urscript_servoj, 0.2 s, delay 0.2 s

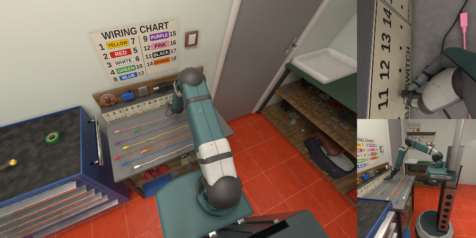R joints 3 58 99 -21 124, 719 -9 49, 81 46 -36, 5 -66 -75, 0, tips 15 36 124, 17 57 126, 6 45 62. Torso joints 705. Base. Camera 10 149 828, 57 -19 -80, -32 -95 0
servoj([0.0440, 1.0184, 1.7345, -0.3585, 2.1652])
rq_move(255)
set_thumb([0.015, 0.036, 0.124])
set_index([0.017, 0.057, 0.126])
set_middle([0.006, 0.045, 0.062])
set_torso([0.705])
set_base([0.000, 0.000, 0.0000])

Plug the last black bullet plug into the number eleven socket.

servoj([0.0370, 1.0214, 1.7121, -0.3416, 2.1698])
set_thumb([0.022, 0.067, 0.109])
set_index([0.022, 0.026, 0.110])
set_middle([0.006, 0.045, 0.063])
